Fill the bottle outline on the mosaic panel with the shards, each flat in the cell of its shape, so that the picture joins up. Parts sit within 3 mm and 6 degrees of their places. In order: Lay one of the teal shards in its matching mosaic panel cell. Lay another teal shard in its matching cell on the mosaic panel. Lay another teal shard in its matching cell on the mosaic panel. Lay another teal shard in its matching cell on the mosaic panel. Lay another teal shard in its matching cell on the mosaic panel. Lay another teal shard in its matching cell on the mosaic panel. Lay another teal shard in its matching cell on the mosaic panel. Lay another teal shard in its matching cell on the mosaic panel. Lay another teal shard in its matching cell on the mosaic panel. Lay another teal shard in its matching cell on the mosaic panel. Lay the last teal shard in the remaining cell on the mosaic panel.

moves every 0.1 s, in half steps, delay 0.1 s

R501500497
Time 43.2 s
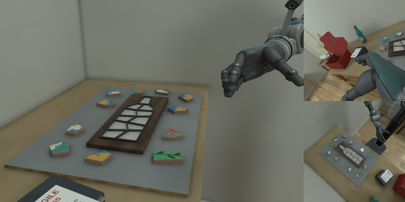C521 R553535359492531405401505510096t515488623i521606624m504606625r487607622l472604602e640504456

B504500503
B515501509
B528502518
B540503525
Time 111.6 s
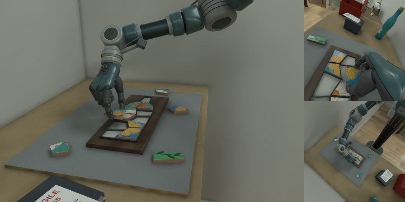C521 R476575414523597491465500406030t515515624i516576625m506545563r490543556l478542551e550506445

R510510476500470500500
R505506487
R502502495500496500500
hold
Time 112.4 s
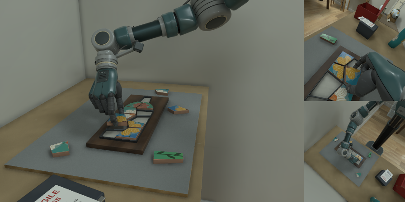C521 R478577410524597503482508402030t515515624i516576625m506545563r490543556l478542551e544504440

R500508496507502501500
R502508499
R501506497
hold
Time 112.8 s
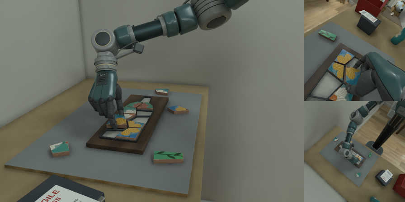C521 R478579410523597506481511402030t515515624i516576625m506545563r490543556l478542551e544505440

R503500497
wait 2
Rt502514498i501487498
Rt500505500i500496500
Rt500499500i500501500
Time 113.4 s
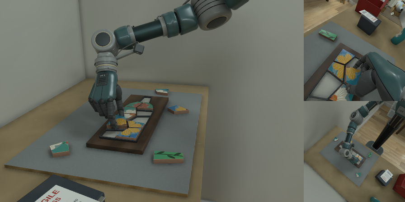C521 R478579410523597506481511402030t515515624i516576625m506545563r490543556l478542551e544505440

Ri500501500
R502500499t500498500i500501500
Rt500497500i500501500
Rt500494500i500506500m500500502r500499501l500499501
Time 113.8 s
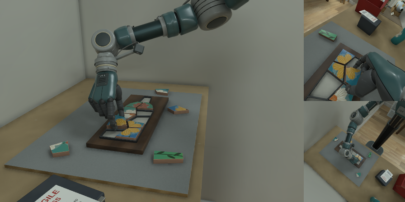C521 R478579410523597506481511402033t515514624i515578626m506545563r490543556l478542551e544505440

Rt500493500i500506500m500499506r500500503l501497503
Rt500494500r500499504l501498505
Rm500500506r500497505l500499503
Rt500501500m500500506r500498505l500501504
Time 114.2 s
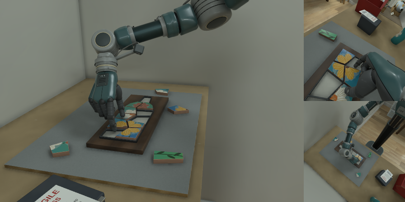C521 R478579410523597506481511402042t515507624i515584626m506544568r490543559l479540554e544505440

Rr500499504l500500503
R501494497t500503500r500500502
R501488497r500500502l500500502
R502480499r500500502
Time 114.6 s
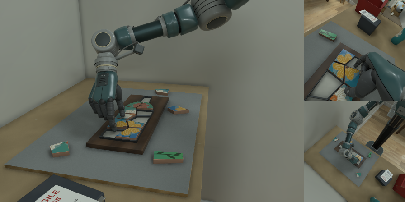C521 R478579410523597506481511402041t515508624i515584626m506544574r490540564l478540558e544504440

R508478503499508498500l501500501
R513478510498520496500
R523482519498538494500
R533484528496554495500l500499501
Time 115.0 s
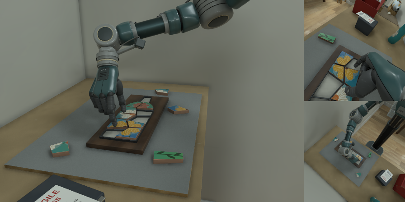C521 R479575411525597504475510404040t515509624i515584626m506544574r490540566l479540559e547504443

R542488534493566494500
R546490539491574493500e599498563
R549494540489578494500e605490561
R549496540490578496500
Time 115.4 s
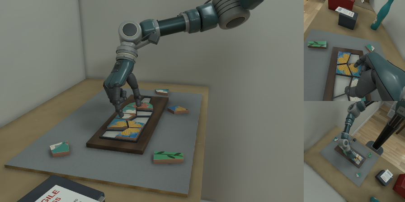C521 R488572419526595485430508429040t515509624i515584626m506544574r490540566l479539560e571504460

R551498540488578496500
R551498540488578498500
R551502540489578500500
R552504537489576500500e593474520
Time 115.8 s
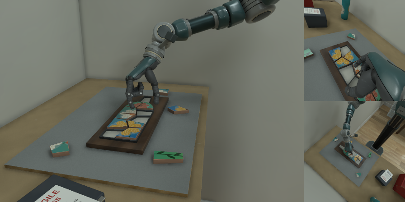C521 R498572427513593466403506478040t515509624i515584626m506544574r490540566l479539560e593498468

R550504533488574503500e592490503
R548504528489570505500e592506488
R547504526492568506500e595526467
R548506528492570506500e601550441
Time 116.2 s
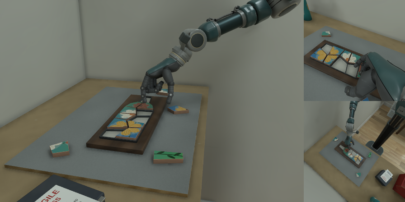C521 R506572434493590458403504524040t515509624i515584626m506544574r490540566l479539560e608498468

R549510530492574508500
R552514533494576507500
R553516534497576508500
R549518530497570508500
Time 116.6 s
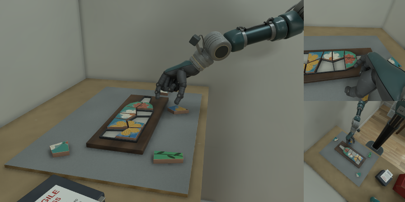C521 R515573440467587463427501569040t515509624i515584626m506544574r490540566l479539560e630511450

R539522521498556505500
R525522513499538503500
R513520505501522502500
R504510500500510500500
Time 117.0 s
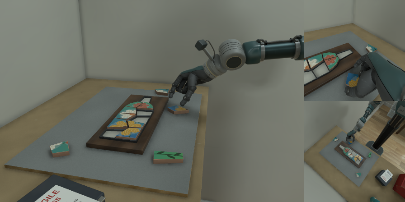C521 R524577447450584480462500592040t515509624i515584626m506544574r490540566l479539560e639525421

hold
hold
hold
hold
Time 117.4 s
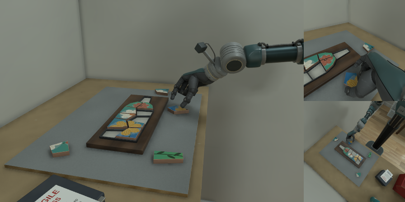C521 R524578447449584481464500593040t515509624i515584626m506544574r490540566l479539560e639525420

hold
R498502496
hold
R499500498
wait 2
R499516498t500505500i500496500e498500505
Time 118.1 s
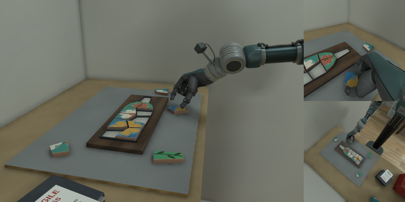C521 R524578446449584481464500593040t515509624i515584626m506544574r490540566l479539560e638525419

R497532499500498500500
R497528499i500496500
R499516498t500504500i500495500
R500510496i500495500
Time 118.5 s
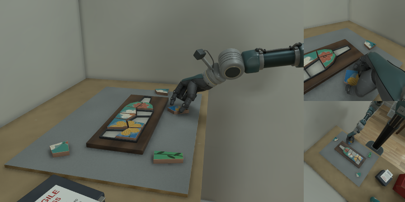C521 R523583447450584480463500593032t515514624i515579626m506544574r490540566l479539560e637526419

R501508497t500503500i500495500
R501508497t500504500i500495500
R499506498t500504500i500494500
R499504498t500501500i500498500
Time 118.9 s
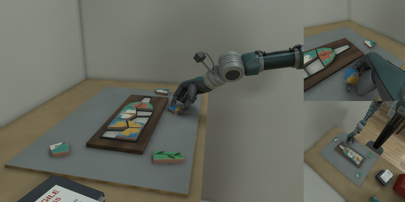C521 R523584446450584480463500593027t515517624i515574626m506544574r490540566l479539560e637526419

R499502498t500507499i500493498m500500499r500500499l500500499
R495488493500498500500t500514498i501486497m500500497r500500497l501500497
R485472485500494500500t501518497i502483496
R461460464501484502500m500500497r500500497l501501497
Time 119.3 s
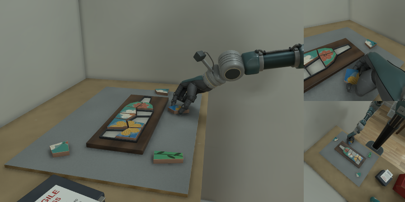C521 R522582445450584479461500592025t515518624i515572625m507544571r490540564l479539558e637526420

R440458443501474502500t502519496i502483496m500500497r500500497l501500497
R422464426500466500500t501513498i501488498m500500497r500500497l500500498e445504555
R414474417500460500500t501511498i501490498m500500497r500500497l500500498e427506560
R410484412500458500500t501512498i501487498m500500497r500500497l500500498e416508552
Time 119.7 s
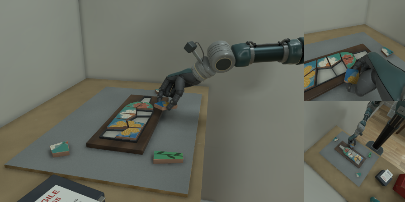C521 R509575433454584470444500583025t515518624i515573625m507544568r490540561l479539555e630527427

R407490411500458500500t501514498i501485497m500500497l500501498
R406494409500458500500t502516497i502484496m500500497r500501498l500501498
R409500410500458500500t501518497i502482496
R416504416500460500500m500501498r499501498l500501499
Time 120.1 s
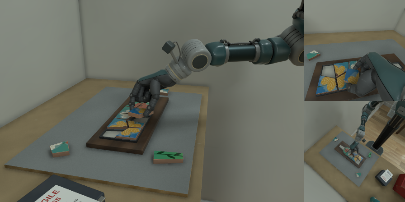C521 R490574414466584458422500563025t515518624i515572625m507544564r490541558l479540552e610529435

R424508425500464500500r499501499l500501499
R445512445498474501500
R466512464499484503500r500502499l500501499
R486508482
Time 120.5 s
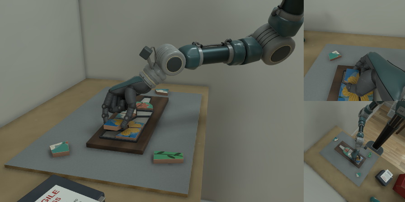C521 R475577399477584451409500542025t515518624i514572625m507545563r490542556l478542551e589529436

R497502493500498500500t501515497i502485497
Rt501510498i502490498
Rt500508499i501492499
Ri501492499
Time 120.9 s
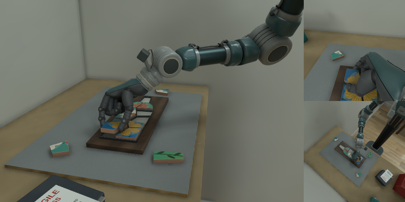C521 R475577399477584451409500542026t515518624i515573625m507545563r490543556l478542551e588529436

Rl501500501
Rm500500501
R504498498
hold
hold
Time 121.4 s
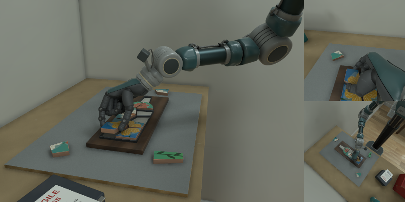C521 R475577399477584451409500542026t514518624i515573626m507545564r490543556l478542551e588529436

hold
R497502499501500493500
R495506498502500484500
R495508498
R499508498
